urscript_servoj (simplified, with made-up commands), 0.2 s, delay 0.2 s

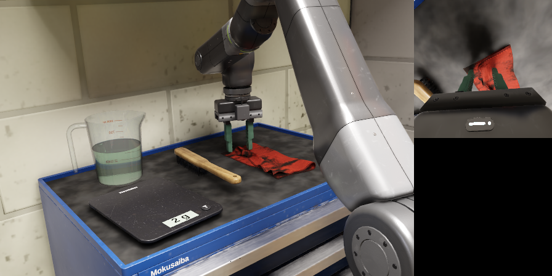R joints 6 47 62 0 71 9, 657 -126 21, 0 0 -100, -25 -97 0, 42. Torso joints 458. Camera -206 386 343, 86 -42 -28, -45 -89 -6
servoj([0.1006, 0.8181, 1.0793, 0.0008, 1.2437, 0.1552])
rq_move(159)
set_torso([0.458])

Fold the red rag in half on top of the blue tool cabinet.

servoj([0.0908, 0.8101, 1.0508, 0.0013, 1.2815, 0.3733])
